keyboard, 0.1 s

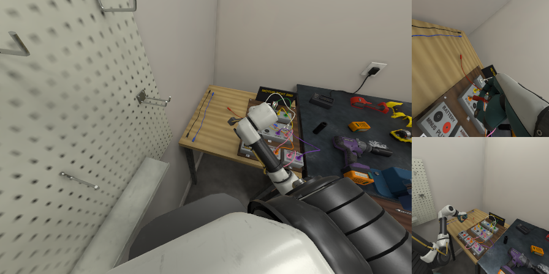R 233 489 437, 32 94 11, 4 -13 99, 0, tips 17 35 105, 19 55 107, 6 45 62, -10 42 56, -22 41 51. Base. Head -22 53. Camera 666, 0 81 59, 100 0 0

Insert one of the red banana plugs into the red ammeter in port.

> d11 r5 s8 e1 l4
